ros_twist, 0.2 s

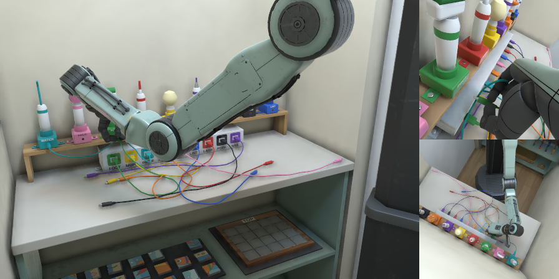R 735 -135 115, 24 -6 -97, -46 -88 -6, 0, tips 23 47 128, 25 69 131, 8 54 76, -13 51 68. Base. Camera -130 632 533, 52 -78 -35, -84 -55 -2

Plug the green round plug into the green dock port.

twist: {linear: {x: 0.049, y: -0.048, z: -0.017}, angular: {x: 0.04, y: 0.11, z: -0.30}}
gripper: {position: 0.000}
thumb: {thumb_x: 0.000, thumb_y: 0.000, thumb_z: 0.000}
index: {index_x: 0.000, index_y: 0.000, index_z: 0.000}
middle: {middle_x: 0.000, middle_y: 0.000, middle_z: 0.000}
ring: {ring_x: 0.000, ring_y: 0.000, ring_z: 0.000}
cmd_vel: {linear: {x: 0.000, y: 0.000}, angular: {z: 0.00}}
